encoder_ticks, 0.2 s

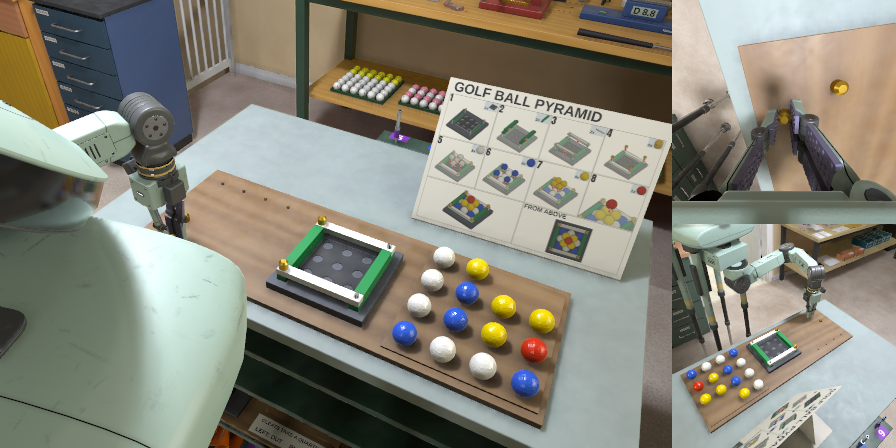R joints -80 101 76 116 74 98 -106, 620 150 38, 0 0 -100, 93 -37 0, 15. Torso joints 593. Base. Camera -50 -296 703, 75 14 -64, 22 -98 4
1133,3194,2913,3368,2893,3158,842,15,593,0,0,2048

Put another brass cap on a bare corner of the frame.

1149,3216,2887,3378,2860,3166,807,0,593,0,0,2048
